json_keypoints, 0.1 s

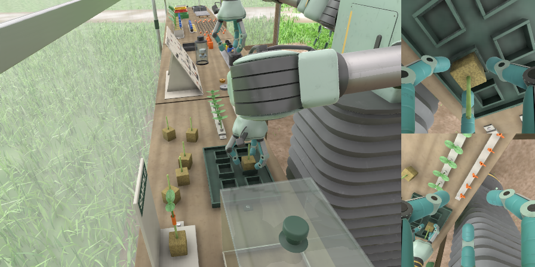R 352 -347 291, 0 0 -100, -100 -1 0, 54, tips 0 -35 146, 30 18 147, -30 18 147. L 364 -6 49, 0 1 -100, 100 2 0, 53, tips 0 35 146, 30 -17 146, -30 -18 146. Base. Camera 520 596 539, -3 -84 -54, -99 8 -7
{"right": {"points": [352.0, -347.7, 411.0, 388.8, -346.8, 290.9, 314.6, -347.8, 291.1], "thumb": [0.0, -35.0, 146.2], "index": [30.4, 17.7, 146.9], "middle": [-30.4, 17.7, 146.9]}, "left": {"points": [363.7, -6.9, 169.5, 400.3, -5.2, 49.5, 327.1, -6.7, 49.5], "thumb": [0.0, 34.7, 146.5], "index": [30.2, -17.0, 146.2], "middle": [-29.6, -17.6, 146.1]}, "base": [0.0, 0.0, 0.000]}

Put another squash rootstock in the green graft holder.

{"right": {"points": [352.0, -347.6, 411.0, 388.6, -346.7, 291.0, 314.9, -347.8, 291.1], "thumb": [0.0, -34.7, 146.2], "index": [30.1, 17.3, 146.1], "middle": [-30.1, 17.4, 146.1]}, "left": {"points": [363.9, -6.9, 197.3, 400.6, -5.5, 77.3, 327.1, -6.4, 77.3], "thumb": [0.0, 34.4, 146.0], "index": [30.5, -16.9, 146.3], "middle": [-29.7, -17.8, 146.1]}, "base": [0.1, 0.1, 0.000]}
